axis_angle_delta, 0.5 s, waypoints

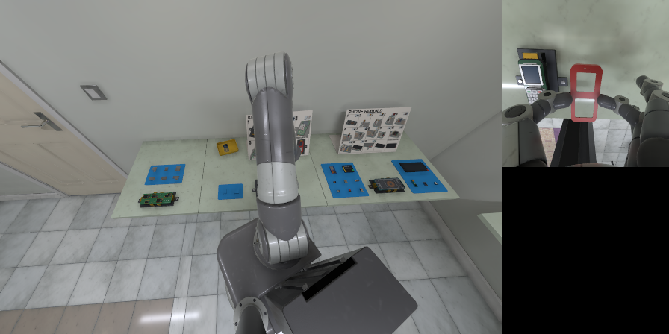R 347 -251 72, 0 -1 -100, -43 -90 1, 39, tips 0 -33 158, 30 94 176, 0 29 161, -30 94 176. Base. Head -28 55. Camera 4 123 915, 51 -27 -82, -47 -88 0

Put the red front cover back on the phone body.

position: 2.5 5.7 0.1; rotation: 0.36 -0.27 0.89 1.0; gripper: 2.4; thumb: 0.0 0.6 -0.3; index: 0.0 0.0 0.0; middle: 0.0 -0.9 -0.3; ring: 0.0 0.1 0.0
base: 0.0 0.0 0.0
